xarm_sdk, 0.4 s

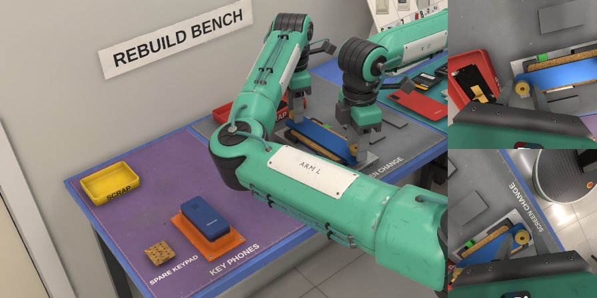R 487 15 57, 0 1 -100, -91 41 0, 42. L 684 15 59, 0 -1 -100, -91 41 0, 42. Base. Camera -119 690 719, 70 -41 -58, -56 -82 -11
right.set_servo_cartesian([487.0, 14.6, 57.2, -180.0, 0.4, -114.0])
right.set_gripper_position(325)
left.set_servo_cartesian([683.6, 14.5, 59.1, -180.0, -0.6, -114.1])
left.set_gripper_position(325)
base.move(0.0, 0.0, 0.0)

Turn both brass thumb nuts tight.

right.set_servo_cartesian([486.2, 14.8, 57.4, -180.1, 0.3, -140.3])
right.set_gripper_position(0)
left.set_servo_cartesian([683.6, 14.7, 59.1, -179.7, -0.4, -138.6])
left.set_gripper_position(0)
base.move(0.0, 0.1, 0.0)
